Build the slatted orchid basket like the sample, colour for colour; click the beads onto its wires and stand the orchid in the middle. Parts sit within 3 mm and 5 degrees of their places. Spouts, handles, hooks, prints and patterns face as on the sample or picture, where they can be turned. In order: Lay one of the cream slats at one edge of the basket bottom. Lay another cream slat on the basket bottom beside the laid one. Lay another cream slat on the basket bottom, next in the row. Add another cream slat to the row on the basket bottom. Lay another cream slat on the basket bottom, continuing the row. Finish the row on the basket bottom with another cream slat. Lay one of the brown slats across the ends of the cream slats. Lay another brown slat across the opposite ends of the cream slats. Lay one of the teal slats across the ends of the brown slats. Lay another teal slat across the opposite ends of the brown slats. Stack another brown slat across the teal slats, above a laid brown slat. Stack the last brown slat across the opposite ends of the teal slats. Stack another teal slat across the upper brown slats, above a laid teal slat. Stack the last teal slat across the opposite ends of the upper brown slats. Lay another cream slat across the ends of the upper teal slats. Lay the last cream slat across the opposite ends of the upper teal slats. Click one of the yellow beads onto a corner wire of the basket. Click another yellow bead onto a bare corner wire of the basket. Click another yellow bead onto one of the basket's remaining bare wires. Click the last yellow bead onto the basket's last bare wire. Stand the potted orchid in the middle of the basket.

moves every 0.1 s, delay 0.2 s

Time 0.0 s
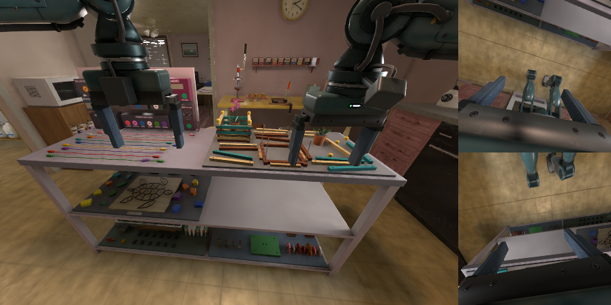C530 R549543314500600499400500502110e609499272 L463533318500600501600500498110e403492275 E501530

hold
R500498500 L500498500
R500493500e500493500 L500493500e500493500
R500486500e500485500 L500486500e500485500
R500480500e500480500 L500480500e500480500
R500476500e499478500 L500476500e501479500
R500475500e499478500 L500476500e501479500
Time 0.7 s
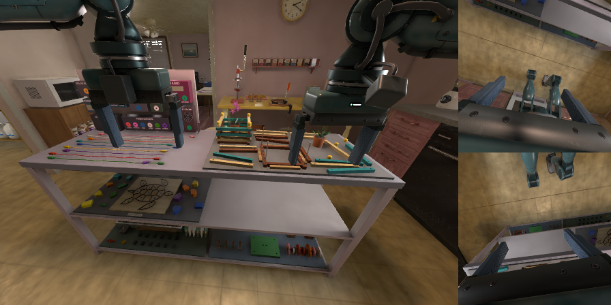C530 R549542314500600499400500502110e609499272 L463533318500600501600500498110e403492275 E501530

R500477500e500479500 L500477500e501479500
R500479500e500479500 L500478500e500479500
R500480500e500480500 L500480500e500479500
R500481500e500480500 L500481500e500480500
R500481500e500481500 L500482500e500481500
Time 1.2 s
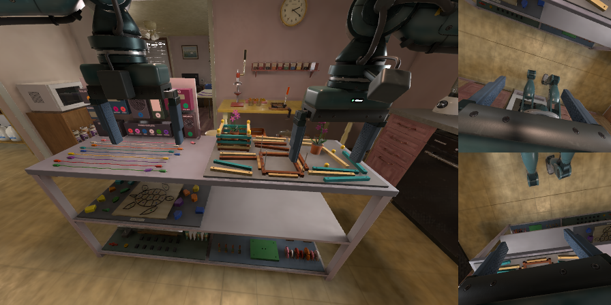C530 R549541314500600499400500502110e609500272 L463531318500600501600500498110e403493275 E501530

R500482500e500481500 L500482500e500481500
R500481500e500480500 L500481500e500480500
R500480500e500480500 L500480500e500480500
R500480500e500480500 L500480500e500480500
R500484500e501481501 L500484500e499481501
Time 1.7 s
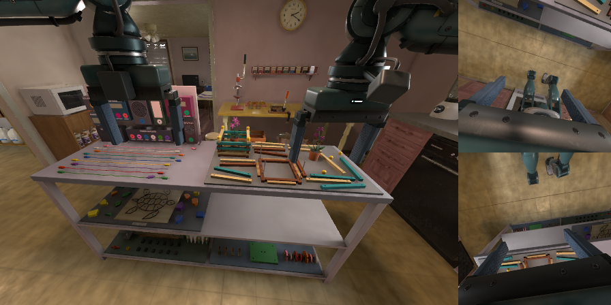C530 R549541314500600499400500502110e609500272 L463531318500600501600500498110e403493274 E501530

R500491500e501486501 L500491500e498485501
R500497500 L500497500
hold
hold
hold
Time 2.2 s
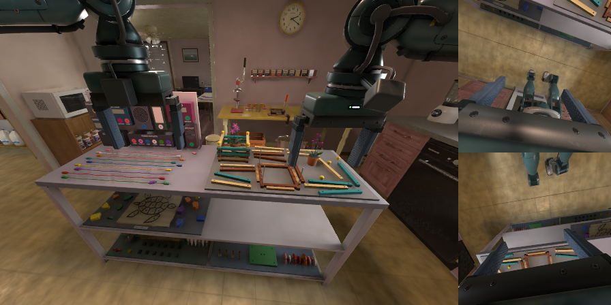C530 R549543314500600499400500502110e610500272 L463534318500600501600500498110e403492275 E501530

hold
B501499501
B504497505
B508492512
B513487519
B519483526
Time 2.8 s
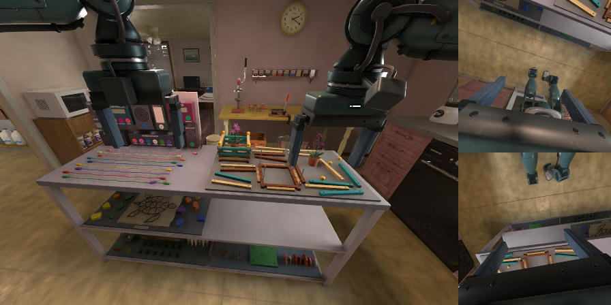C530 R549543314500600500400500502110e609500271 L463533318500600501600500498110e403492275 E501530

B524479532
B528475538
B531472543
B534470547
B537468550
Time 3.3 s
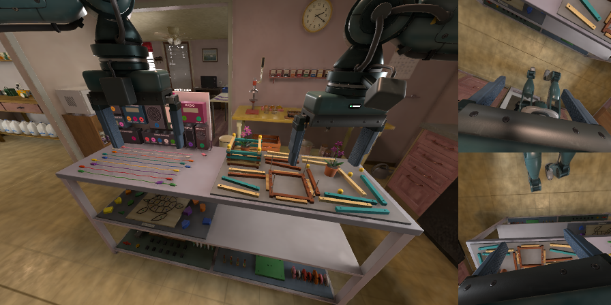C530 R549543314500600499400500502110e610500272 L463533318500600501600500498110e403492275 E501530

B538467552
B540465555
B541464556
B541465555
B540466554
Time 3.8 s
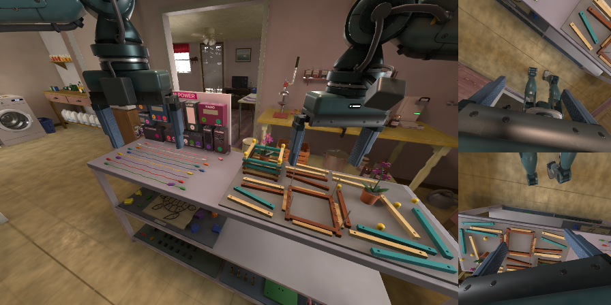C530 R549543314500600499400500502110e608500268 L463533318500600501600500498110e402492275 E501530

B538467552
B535469548
B533471545
B529474540
B526477536
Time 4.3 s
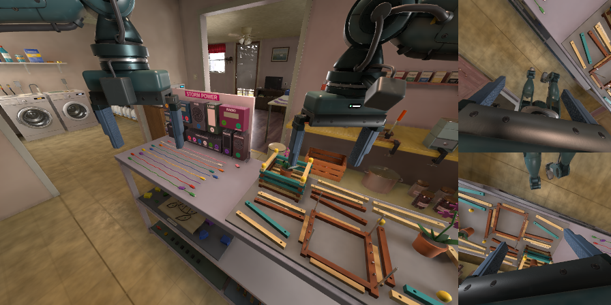C530 R549543314500600499400500502110e608500269 L463533318500600501600500498110e402492275 E501530

B521481529
B516485523
B511489516
B506494509
hold
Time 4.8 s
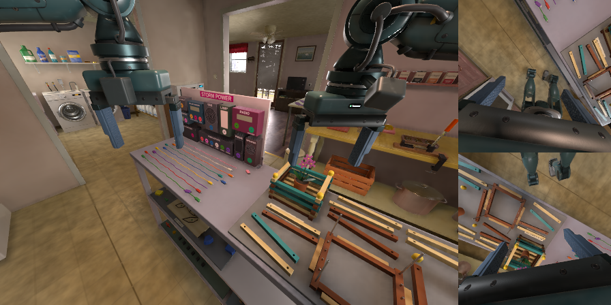C530 R549543314500600499400500502110e609500270 L463533318500600501600500498110e403492274 E501530

hold
hold
hold
hold
E495501
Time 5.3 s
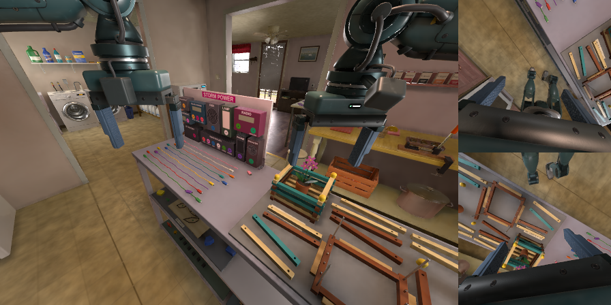C530 R549543314500600499400500502110e610500272 L463533318500600501600500498110e403492275 E501530

E476505
E446512
E412520
E383526
E365530
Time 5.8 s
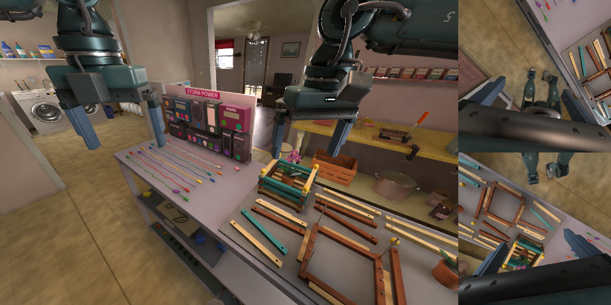C532 R537542320500600499401500488110e603499286 L451532312500600501599500511110e398492261 E493531

E360531
E368529
E390524
E423517
hold
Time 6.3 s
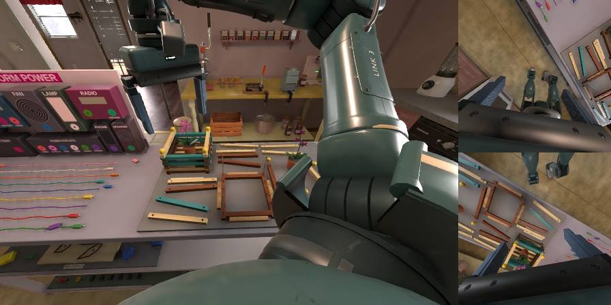C541 R470539323501600500431500427110e542496339 L409529262499600501569500573110e401488188 E453540

hold
hold
hold
hold
hold
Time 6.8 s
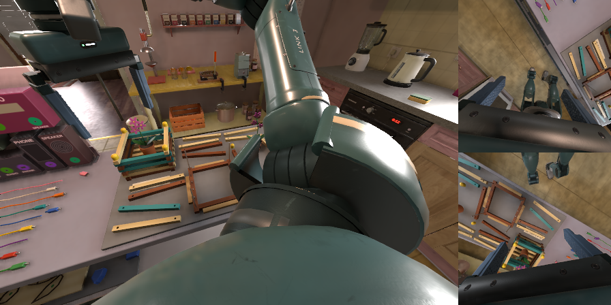C543 R452538315501600500447500415110e519495345 L405528243499600501553500585110e412487169 E441543

hold
R500505506500504500460
R501511512500509500460
R502516518500514500460
R502519522500518500460
R502521523500519500460
R502521524500518500460
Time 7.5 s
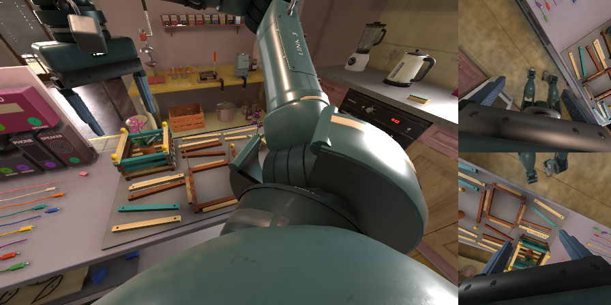C543 R452541318501600500440500420092e521497347 L405528243499600501553500585110e412487169 E441543

R502521524500518500467e510509506
R502521524500519501500e510508505
R502520524500519501500
R502521524500519500500
R502521524500518500500
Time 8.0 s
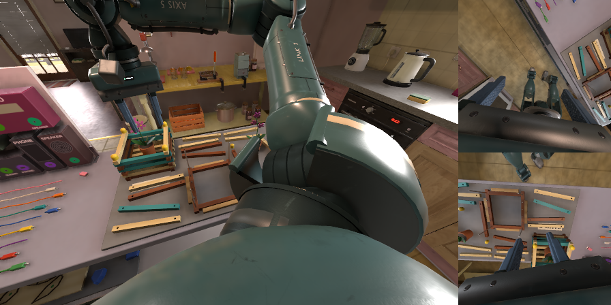C543 R454554332500600500414500449042e526503351 L405528243499600501553500585110e412487169 E441543

R502521523500518500500
R502521523500519500500
R502521524500519500500e504516506
R502521524500518500500
R502521524500518500500
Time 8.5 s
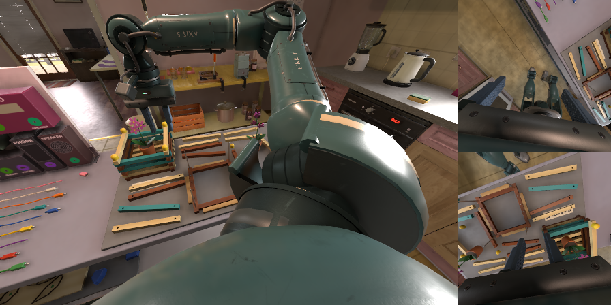C543 R455564344500600499402500478036e530509354 L405528243499600501553500585110e411488169 E441543

R502520524501518500500
R502520524501519500500e502516505
R502521523500519500500
R502522524500519501500
R501521524500518501500
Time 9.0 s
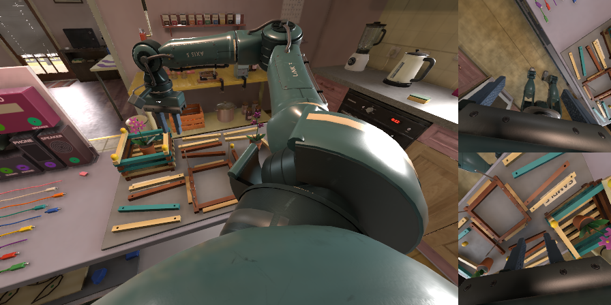C543 R456576357500600500401500513036e531517356 L405528243499600501553500585110e412487169 E441543

R502521523500518500500
R502521524500518500500
R502520524500518500500e499511502
R502520523500518500500e498511502
R502521523500519500500e495510502
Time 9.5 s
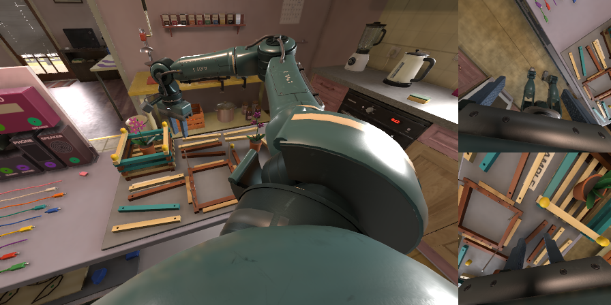C543 R458588370500600499412500547036e531522358 L405528243499600501553500585110e412487169 E441543

R502521524501519500500
R502521524501518500500
R502521524500518500500
R502521523500519500500
R502521524500519500500
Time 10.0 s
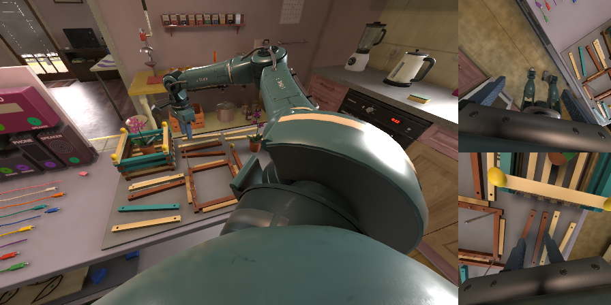C543 R459600384500600500436500577036e528528359 L405528243499600501553500585110e412487169 E441543

R501520523500518500500
R502517519500515500500
R501513514501511501500
R501507508501506501500
hold
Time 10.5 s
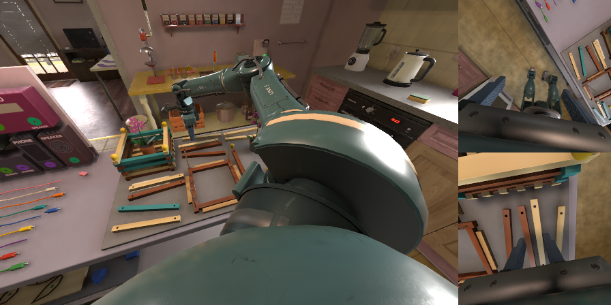C543 R460611396501600500465501594036e521533359 L405528243499600501553500585110e412487169 E441543

hold
hold
R501505500500500499490
R502510501
R503514501499499499500
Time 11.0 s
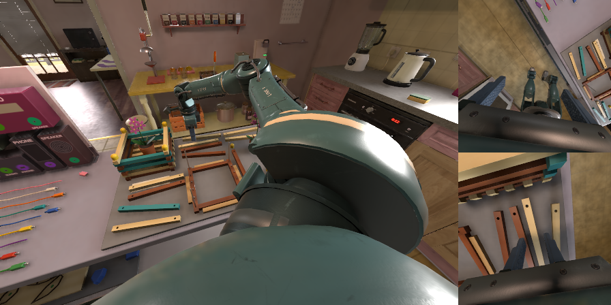C543 R461613398500600501470499595035e520534359 L405528243499600501553500585110e412487169 E441543

R503514501
R502515501
R501514501
R501514500
R500512500
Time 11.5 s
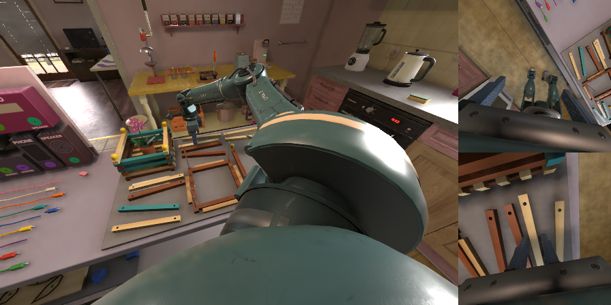C543 R462620399501600500469501595026e519537359 L405528243499600501553500585110e412487169 E441543

R500507500
R500502500
hold
R500500500500500500474
hold
hold
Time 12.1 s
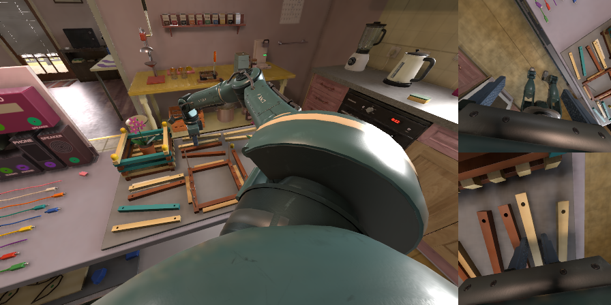C543 R462624399501600500469501595026e518539359 L405528243499600501553500585110e412487169 E441543

hold
hold
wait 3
R500491500
R501481499
R502467495e511481501
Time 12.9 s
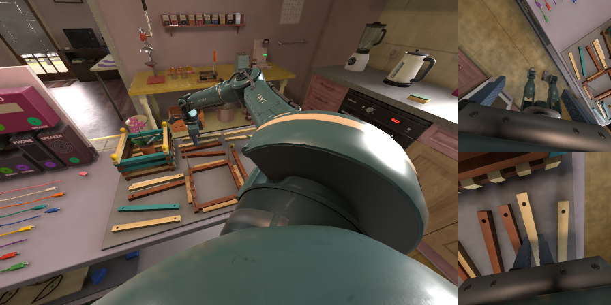C543 R462624399501600500469501595015e518539359 L405528243499600501553500585110e412487169 E441543

R505458490
R509455480
R513459471499501499500
R516466464e536497498
R519472458e539501496
